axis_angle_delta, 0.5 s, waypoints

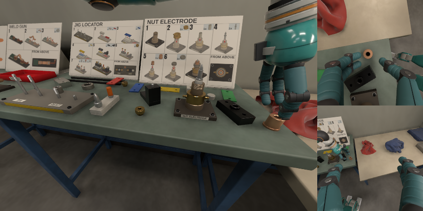R 289 -308 374, 79 18 -59, 23 -97 2, 126, tips 0 -75 146, 12 74 147, -12 74 147. L 491 -29 63, 7 -32 -94, -98 -22 0, 41, tips 0 29 146, 12 -28 147, -12 -28 146. Base. Head 37 31. Camera 180 54 181, 68 52 -52, 61 -80 0

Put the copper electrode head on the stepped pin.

right position: 0.1 0.0 0.0; thumb: 0.0 0.0 0.0; index: 0.0 0.0 0.0; middle: 0.0 0.0 0.0
left position: 0.6 -0.7 -2.8; rotation: -0.12 -0.05 0.99 0.1; gripper: 3.5; thumb: 0.0 -0.3 0.0; index: 0.0 0.3 0.0; middle: 0.0 0.3 0.0
base: 0.0 0.0 -0.1
head: -0.2 -0.1
